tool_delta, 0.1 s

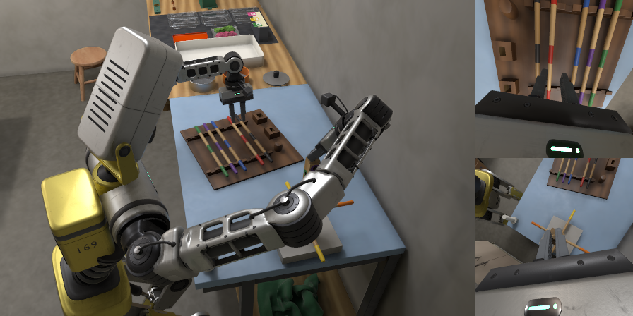R 193 687 764, -43 84 32, 59 -1 80, 8. L 7 905 1199, 8 98 -18, -96 3 -29, 26. Base. Camera 1005, 0 68 74, 100 0 0

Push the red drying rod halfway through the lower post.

R495501507501499500492 L468496512500501487500
